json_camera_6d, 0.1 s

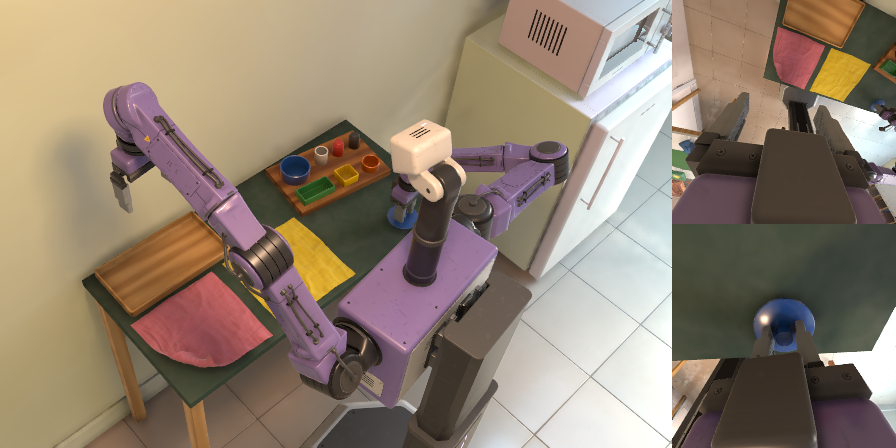R 189 -31 2161, -7 62 78, 63 -58 51, 33. L -361 -66 1478, -7 63 78, 63 -58 52, 94. Base. Camera 1672, 7 -63 -78
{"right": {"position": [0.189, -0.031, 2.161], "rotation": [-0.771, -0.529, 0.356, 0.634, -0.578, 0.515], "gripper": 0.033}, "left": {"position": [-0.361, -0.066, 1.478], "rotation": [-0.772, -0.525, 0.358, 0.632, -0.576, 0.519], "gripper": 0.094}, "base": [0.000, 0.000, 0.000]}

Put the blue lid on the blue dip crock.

{"right": {"position": [0.189, -0.032, 2.161], "rotation": [-0.771, -0.529, 0.356, 0.634, -0.577, 0.515], "gripper": 0.000}, "left": {"position": [-0.361, -0.066, 1.478], "rotation": [-0.772, -0.525, 0.359, 0.632, -0.576, 0.518], "gripper": 0.094}, "base": [0.000, 0.000, 0.000]}
